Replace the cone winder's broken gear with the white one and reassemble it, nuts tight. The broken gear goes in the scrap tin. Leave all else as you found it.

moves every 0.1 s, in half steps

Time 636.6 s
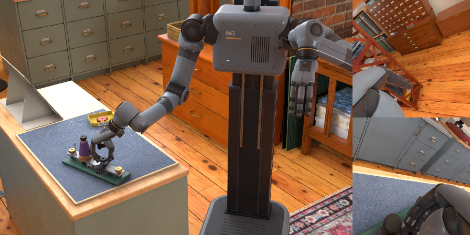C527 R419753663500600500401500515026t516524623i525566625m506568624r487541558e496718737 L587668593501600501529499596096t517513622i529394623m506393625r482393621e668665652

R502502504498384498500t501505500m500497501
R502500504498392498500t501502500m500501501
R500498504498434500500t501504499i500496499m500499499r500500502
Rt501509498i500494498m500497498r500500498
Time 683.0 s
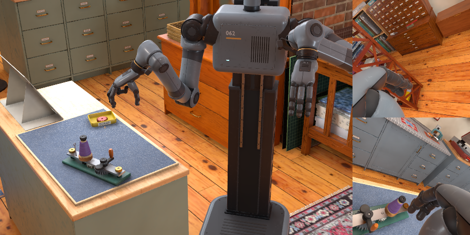C527 R444703681499600499400499498072t517502624i528591625m506591625r487540567e506720733 L587668593501600501529499596096t517513622i529394623m506393625r482393621e668665652

hold
hold
hold
hold
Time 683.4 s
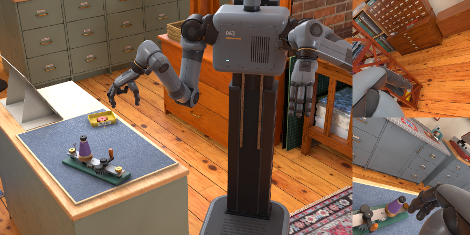C527 R444703681499600499400499498072t517502624i528591625m506591625r487540567e506720733 L587668593501600501529499596096t517513622i529394623m506393625r482393621e668665652

done
